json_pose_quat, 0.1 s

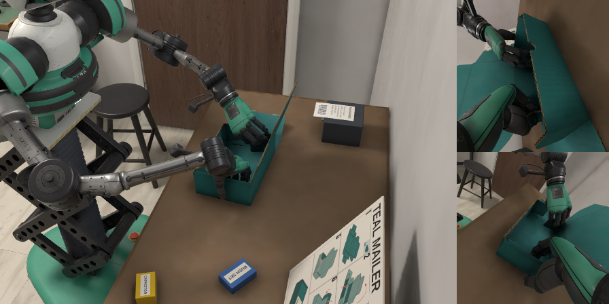R 555 -79 32, -1 0 -100, 0 100 0, 37, tips 16 25 124, 21 76 126, 4 77 125, -12 99 122, -27 72 109. L 576 122 40, 60 24 -77, -40 92 -2, 0, tips 11 -39 123, 22 -50 125, 4 -52 124, -13 -53 121, -27 -49 109. Base. Camera 870 -901 861, -27 73 -63, 94 33 -2
{"right": {"position": [0.555, -0.079, 0.032], "rotation": [0.003, 0.001, -1.000, 0.002], "gripper": 0.037, "thumb": [0.016, 0.025, 0.124], "index": [0.021, 0.076, 0.126], "middle": [0.004, 0.077, 0.125], "ring": [-0.012, 0.099, 0.122], "little": [-0.027, 0.072, 0.109]}, "left": {"position": [0.576, 0.122, 0.040], "rotation": [0.337, -0.195, 0.919, 0.060], "gripper": 0.000, "thumb": [0.011, -0.039, 0.123], "index": [0.022, -0.050, 0.125], "middle": [0.004, -0.052, 0.124], "ring": [-0.013, -0.053, 0.121], "little": [-0.027, -0.049, 0.109]}, "base": [0.000, 0.000, 0.000]}

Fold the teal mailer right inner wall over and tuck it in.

{"right": {"position": [0.557, -0.086, 0.028], "rotation": [0.006, 0.000, -1.000, 0.005], "gripper": 0.022, "index": [0.021, 0.070, 0.125], "middle": [0.004, 0.076, 0.125]}, "left": {"position": [0.576, 0.124, 0.024], "rotation": [0.325, -0.194, 0.923, 0.066], "thumb": [0.019, -0.071, 0.107], "index": [0.019, -0.031, 0.116], "middle": [0.005, -0.043, 0.120], "ring": [-0.012, -0.051, 0.120], "little": [-0.027, -0.050, 0.109]}}
